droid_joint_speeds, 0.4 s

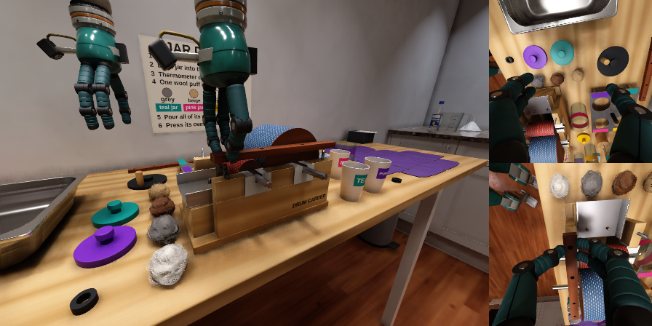R joints 105 22 -72 78 95 -93 42, 447 78 1024, 4 -1 -100, 80 60 3, 13, tips 0 -15 145, 12 15 145, -12 15 146. L joints 100 72 -81 82 -75 92 56, 518 327 1063, -1 -2 -100, 91 42 -1, 110, tips 0 65 145, 12 -63 147, -12 -63 147. Torso joints 481. Base. Head 9 17. Camera 200 15 1081, 94 15 -30, 16 -99 0

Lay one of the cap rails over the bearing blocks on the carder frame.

[0.00, -0.03, -0.01, -0.04, 0.00, -0.01, -0.01, 1.00, 0.000, 0.000, 0.000, 0.000, 0.000, 0.000, 0.000, 0.000, 0.000, 0.00, 0.00, 0.00, 0.00, 0.00, 0.00, 0.00, 0.12, 0.000, 0.000, 0.000, 0.000, 0.000, 0.000, 0.000, 0.000, 0.000, 0.000, 0.000, 0.000, 0.000, 0.00, 0.00]
